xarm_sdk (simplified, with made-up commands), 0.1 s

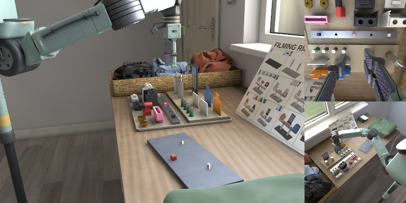R 753 165 193, -1 0 -100, 4 100 0, 37. Base. Camera 464 -927 376, 17 94 -29, 98 -19 -5
arm.set_servo_cartesian([753.4, 165.3, 193.2, -179.9, -0.8, 177.9])
arm.set_gripper_position(264)
base.move(0.0, 0.0, 0.0)

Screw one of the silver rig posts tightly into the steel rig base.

arm.set_servo_cartesian([788.9, 208.6, 172.1, -180.2, 0.0, 177.9])
base.move(-0.2, 0.1, 0.0)
